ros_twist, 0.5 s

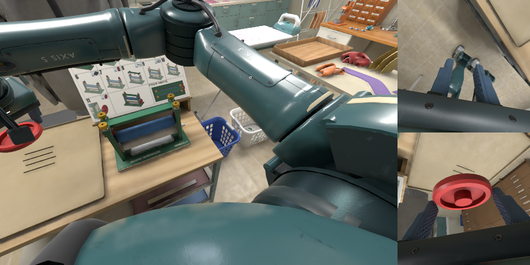R 516 150 292, 45 30 -84, -55 83 1, 85. L 334 300 287, 0 2 -100, 46 -89 -1, 32. Base. Head -35 48. Camera 94 -45 547, 55 -39 -74, -58 -82 0

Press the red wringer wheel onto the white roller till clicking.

right_twist: {linear: {x: -0.008, y: -0.211, z: -0.006}, angular: {x: -0.06, y: 0.64, z: -0.85}}
right_gripper: {position: 0.075}
left_twist: {linear: {x: 0.000, y: 0.000, z: 0.000}, angular: {x: 0.00, y: 0.00, z: 0.00}}
left_gripper: {position: 0.032}
cmd_vel: {linear: {x: 0.000, y: 0.000}, angular: {z: 0.000}}
head: {pan: 0.00, tilt: 0.00}
